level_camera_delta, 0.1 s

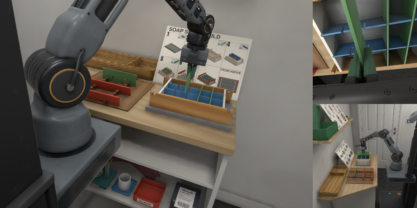R 163 270 804, 0 100 3, 95 1 -30, 3. Base. Camera 415, 5 46 89, 99 -11 0

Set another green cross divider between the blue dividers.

R502511500500501500497 B500500500
